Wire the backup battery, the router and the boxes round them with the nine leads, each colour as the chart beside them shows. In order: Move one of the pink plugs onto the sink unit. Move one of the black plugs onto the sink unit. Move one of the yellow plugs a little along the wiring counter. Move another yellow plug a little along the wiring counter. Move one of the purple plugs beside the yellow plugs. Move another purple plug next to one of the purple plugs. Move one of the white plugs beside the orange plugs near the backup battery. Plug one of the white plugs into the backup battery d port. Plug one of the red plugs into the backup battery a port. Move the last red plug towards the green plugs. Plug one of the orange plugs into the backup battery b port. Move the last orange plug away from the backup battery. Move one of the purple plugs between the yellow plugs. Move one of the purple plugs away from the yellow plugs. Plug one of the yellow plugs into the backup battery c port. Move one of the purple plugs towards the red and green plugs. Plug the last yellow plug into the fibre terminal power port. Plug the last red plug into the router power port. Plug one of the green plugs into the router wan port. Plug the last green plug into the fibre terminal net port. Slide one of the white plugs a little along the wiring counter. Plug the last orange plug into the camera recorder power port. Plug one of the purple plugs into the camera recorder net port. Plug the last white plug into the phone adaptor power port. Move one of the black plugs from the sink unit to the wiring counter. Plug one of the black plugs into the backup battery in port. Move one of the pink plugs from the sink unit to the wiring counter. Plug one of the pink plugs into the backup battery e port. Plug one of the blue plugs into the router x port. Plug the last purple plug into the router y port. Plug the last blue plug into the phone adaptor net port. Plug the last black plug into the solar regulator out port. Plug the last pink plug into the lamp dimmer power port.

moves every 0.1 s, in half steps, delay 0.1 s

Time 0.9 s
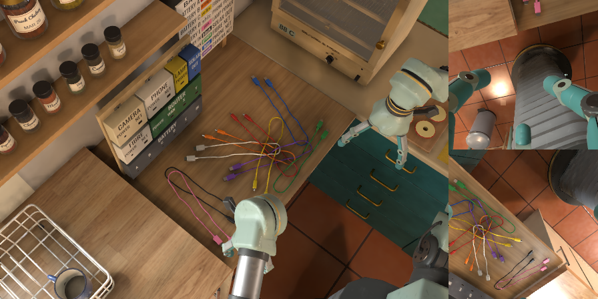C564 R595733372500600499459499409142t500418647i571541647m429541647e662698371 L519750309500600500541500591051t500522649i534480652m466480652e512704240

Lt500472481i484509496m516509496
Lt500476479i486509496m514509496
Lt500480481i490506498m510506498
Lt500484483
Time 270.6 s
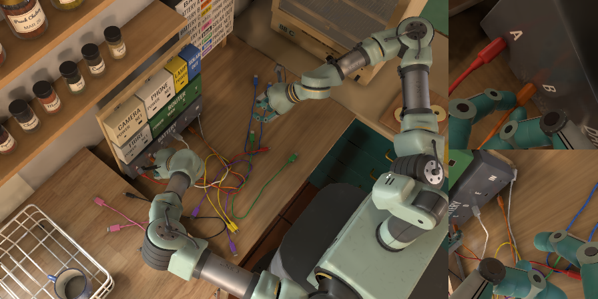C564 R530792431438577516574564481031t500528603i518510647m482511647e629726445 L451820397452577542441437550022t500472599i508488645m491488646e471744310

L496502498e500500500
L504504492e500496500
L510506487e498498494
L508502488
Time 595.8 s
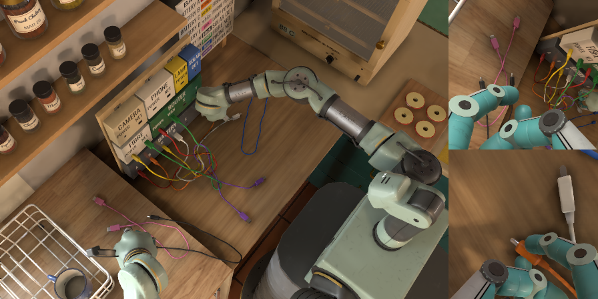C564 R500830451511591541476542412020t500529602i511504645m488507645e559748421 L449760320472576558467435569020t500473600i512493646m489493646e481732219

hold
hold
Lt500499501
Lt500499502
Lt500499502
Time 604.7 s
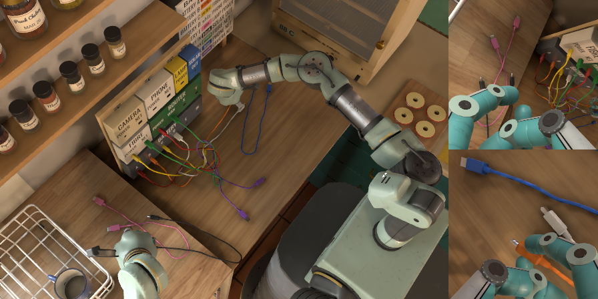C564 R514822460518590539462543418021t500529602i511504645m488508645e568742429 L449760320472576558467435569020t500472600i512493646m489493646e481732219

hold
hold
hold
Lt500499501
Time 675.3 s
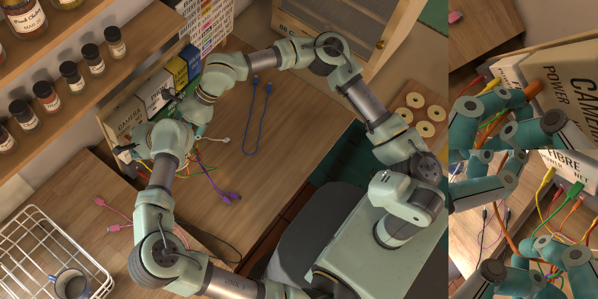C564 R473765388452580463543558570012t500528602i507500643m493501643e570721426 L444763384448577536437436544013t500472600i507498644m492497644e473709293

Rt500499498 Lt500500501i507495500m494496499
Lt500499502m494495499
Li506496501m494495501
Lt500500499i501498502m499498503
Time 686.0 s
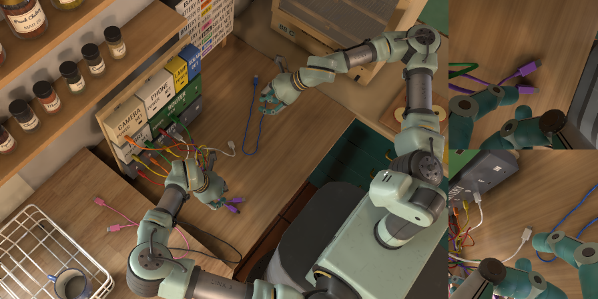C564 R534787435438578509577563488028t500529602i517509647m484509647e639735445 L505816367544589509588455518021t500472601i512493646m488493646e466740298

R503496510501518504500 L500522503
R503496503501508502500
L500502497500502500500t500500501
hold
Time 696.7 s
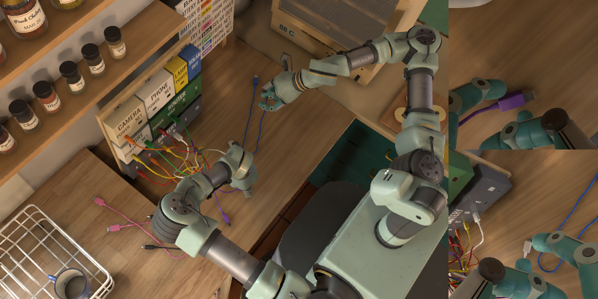C564 R534787437438577515574564481028t500529602i517509647m484509647e639735445 L523826382520597516575474561034t500472603i522487647m481490647e476737320

Lm499498499
Li499501500
hold
L500496497502500499500i499500500
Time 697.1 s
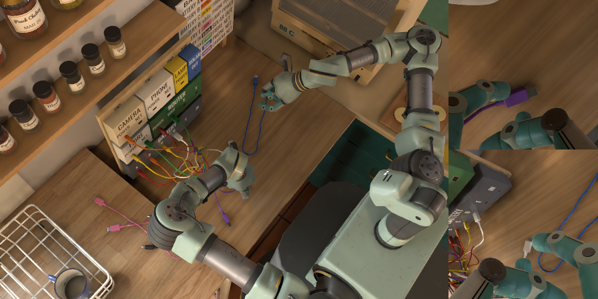C564 R534787437438577515574564481028t500529602i517509647m484509647e639735445 L522826382521596517575472560034t500472603i520489647m480489646e475737319

L492494494505504496500
L485490489509508489500
L474486485513514481500
L468484480517518473500
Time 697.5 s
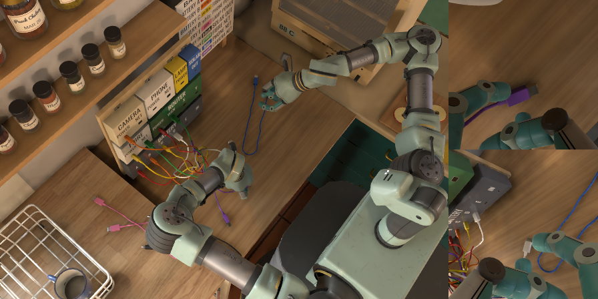C564 R534787437438577515574564481028t500529602i517509647m484509647e639735445 L521825381526594520576467556034t500472603i520488647m480489646e473739314

L459484477520520468500
L457486476521522466500
L457486476521522466500
L461488478518522469500
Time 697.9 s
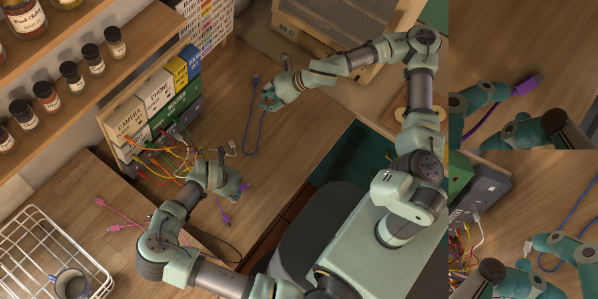C564 R534787437438577515574564481028t500529602i517509647m484509647e639735445 L515822378545586525574449543033t500472603i520488647m480489646e467747300

L466488481515518472500
L476492487510514478500
L487494490
L495496494503504495500
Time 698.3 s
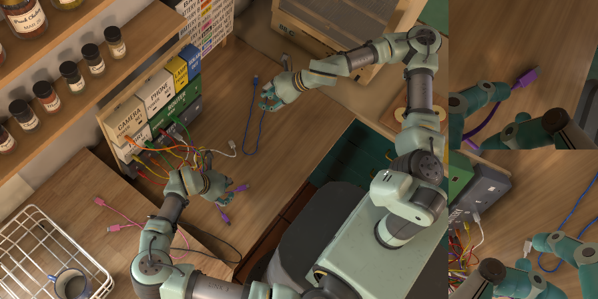C564 R534787437438577515574564481028t500529602i517509647m484509647e639735445 L510821376558577526570436533033t500472603i520488647m480489646e465754294

hold
hold
hold
Li492505500m508505500
hold
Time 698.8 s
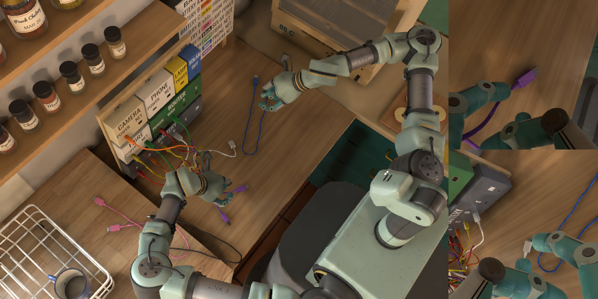C564 R534787437438577515574564481028t500529602i517509647m484509647e639735445 L510821375558577527570436532032t500472603i519489647m481489646e465754293

hold
Lm504502500
hold
hold
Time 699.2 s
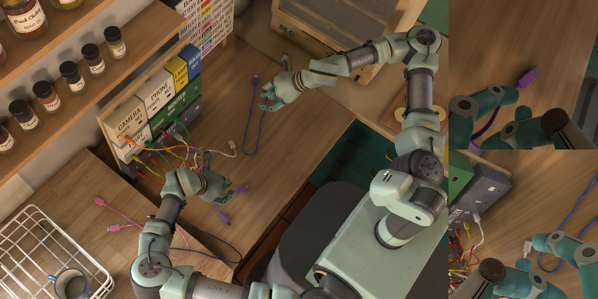C564 R534787437438577515574564481028t500529602i517509647m484509647e639735445 L510821375558577527570436532021t500472603i512493647m488493647e465754293

hold
hold
hold
Lt500500499
Lt500500498
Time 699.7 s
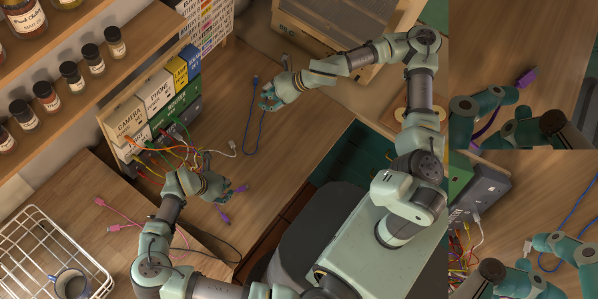C564 R534787437438577515574564481028t500529602i517509647m484509647e639735445 L510821375558577527570436532021t500472601i512493647m488493647e465754293

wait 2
Lt500500501
L504502499500502500500t500500501
L510510502500506500500t500500501
L517522504502512499500t500500501
L522536508502516499500
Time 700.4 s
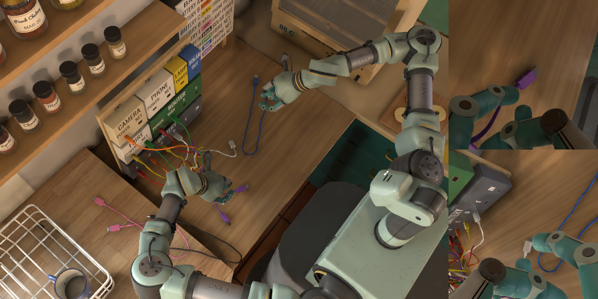C564 R534787437438577515574564481028t500529602i517509647m484509647e639735445 L511822376559577525571436530021t500472602i512493647m488493647e466755295

L522540508502516499500t500500498
L519538507500512500500t500501497
L514530504
L513520503
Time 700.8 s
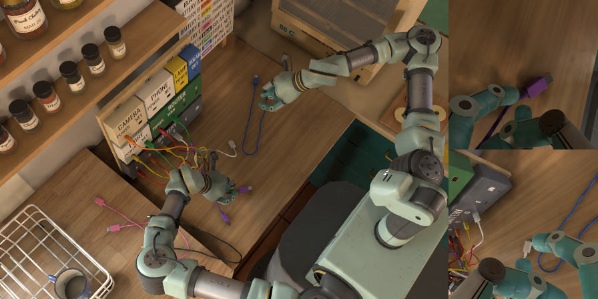C564 R534787437438577515574564481028t500529602i517509647m484509647e639735445 L514829377561576521572435525020t500472599i512493647m488493647e467760299

L510510499t500500501
hold
hold
Lt500500502i501498501m498498501
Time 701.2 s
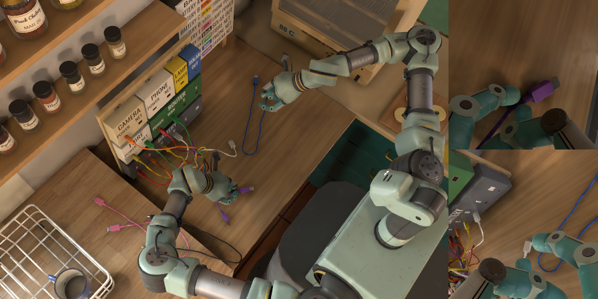C564 R534787437438577515574564481028t500529602i517509647m484509647e639735445 L515830378561576521572436524019t500472600i511494646m489494646e468761300

Li502497501
Li502496502m497497502
Lt500500498i502495501m496496502
Li503494502m495495503
L500494497
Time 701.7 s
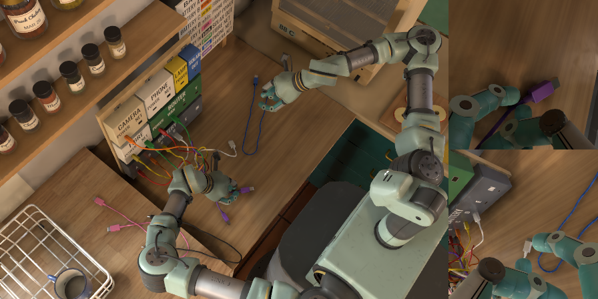C564 R534787437438577515574564481028t500529602i517509647m484509647e639735445 L515830378561576521572435524020t500472601i511493646m489493646e468760300

L496488495
L489476493
L480464488t500500501i500503500m501502499
L470456486i498505499m504504498
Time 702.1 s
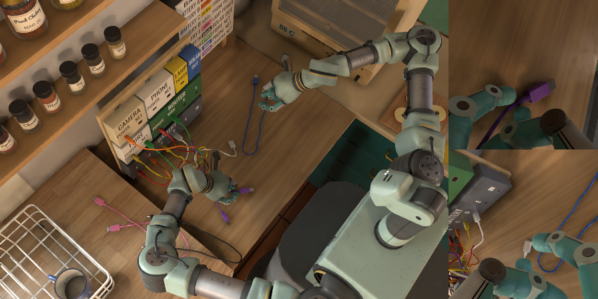C564 R534787437438577515574564481028t500529602i517509647m484509647e639735445 L515828378561576521572436525026t500472599i513489648m485490649e467759299

L463456484t500500502i498504499m503503498
L467464486t500499502
L471474488
L482484491
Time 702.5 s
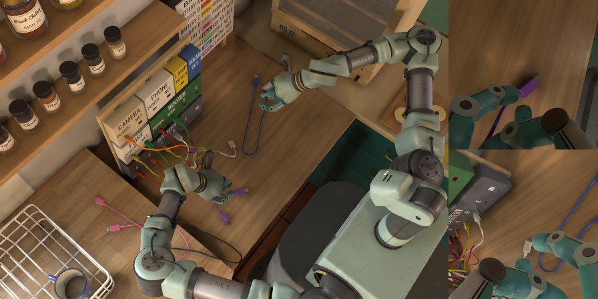C564 R534787437438577515574564481028t500529602i517509647m484509647e639735445 L509822376561576521572436524021t500472602i512493647m488493647e466755296

hold
Lt500501499
Lt500501498
hold
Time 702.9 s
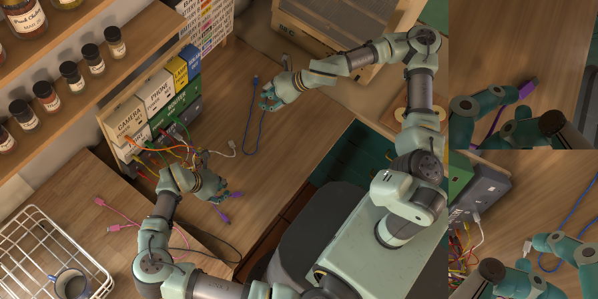C564 R534787437438577515574564481028t500529602i517509647m484509647e639735445 L507821375561576521572436525021t500472601i512493647m488493647e466755296

L502500496
L505508493500504500500
L509520489500510500500t500500501
L514534486500514500500
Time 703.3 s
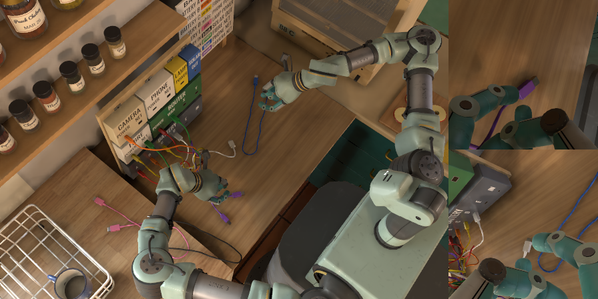C564 R534787437438577515574564481028t500529602i517509647m484509647e639735445 L508822375561576520573436523021t500472600i512493647m488493647e466755296

L517540486500516500500t500499502
L517540489
L512532493
L510522497501502502500t500501498
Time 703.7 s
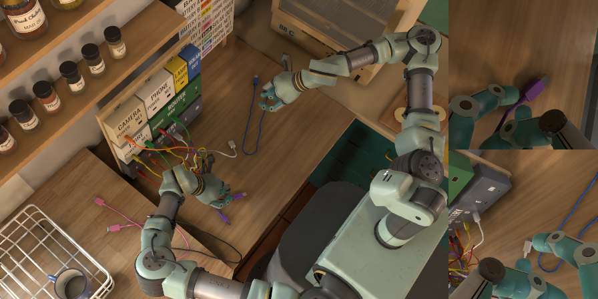C564 R534787437438577515574564481028t500529602i517509647m484509647e639735445 L510829373563576515574436518021t500471602i512493647m488493647e467759298

L509510498
L509504498
hold
Lm499497502
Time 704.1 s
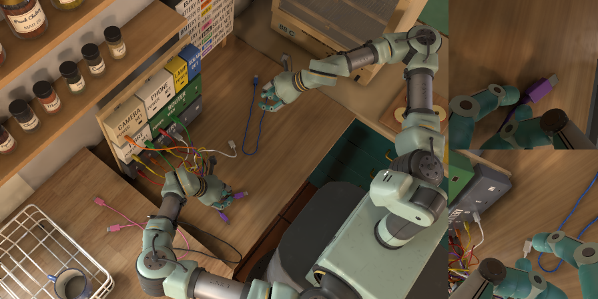C564 R534787437438577515574564481028t500529602i517509647m484509647e639735445 L511830373562577515575436518019t500472600i511494647m489494646e467760298

Li500499500m498496503
Lt500499501i501498499m497495503
Lt500499502i501497500m496494504
Li501499500m494494504
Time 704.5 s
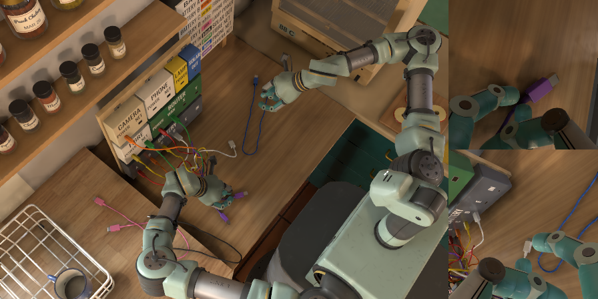C564 R534787437438577515574564481028t500529602i517509647m484509647e639735445 L511830373562577515575436518020t500472601i512493646m490494646e467760298

L502498499m493493504
L500492497t500501498m492493503
L495480497i500501501m491492503
L486468493m494495501
